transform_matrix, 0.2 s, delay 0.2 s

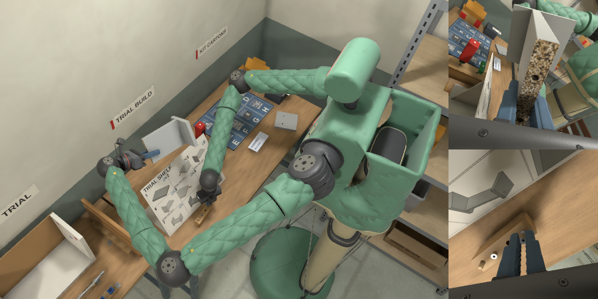R 486 227 896, 0 0 -100, -50 -87 0, 8. L 708 290 1242, -45 -87 -22, -81 29 50, 16. Base. Camera 39 1030 2596, 25 -53 -81, -88 -47 4
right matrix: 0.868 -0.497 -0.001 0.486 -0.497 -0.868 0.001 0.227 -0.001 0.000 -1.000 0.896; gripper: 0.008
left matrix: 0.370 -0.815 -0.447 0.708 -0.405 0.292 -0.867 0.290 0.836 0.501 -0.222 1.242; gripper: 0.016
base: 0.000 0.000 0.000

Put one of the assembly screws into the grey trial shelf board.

right matrix: 0.868 -0.496 -0.001 0.486 -0.496 -0.868 0.000 0.226 -0.001 0.000 -1.000 0.939; gripper: 0.000
left matrix: 0.373 -0.813 -0.448 0.707 -0.396 0.297 -0.869 0.290 0.839 0.501 -0.210 1.243; gripper: 0.000
